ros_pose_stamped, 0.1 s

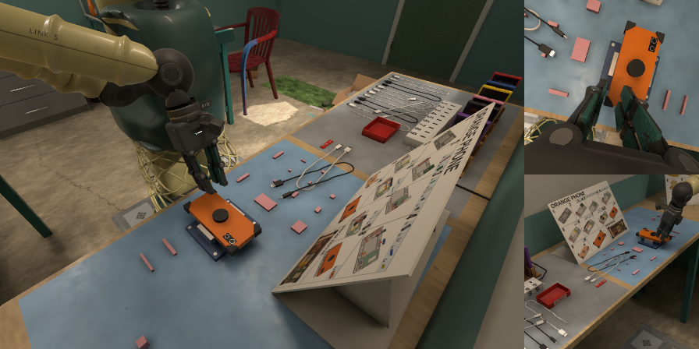R 562 -233 80, 34 0 -94, 0 -100 0, 24. Base. Camera 947 -449 480, -53 52 -67, 70 71 -1
pose: {position: {x: 0.5617, y: -0.2334, z: 0.0803}, orientation: {x: 0.985, y: 0.000, z: 0.171, w: 0.002}}
gripper: {position: 0.0244}
base: {forward: 0.0000, left: 0.0000, turn_left: 0.000}

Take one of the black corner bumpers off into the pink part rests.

pose: {position: {x: 0.5605, y: -0.2345, z: 0.0703}, orientation: {x: 0.985, y: 0.000, z: 0.172, w: 0.001}}
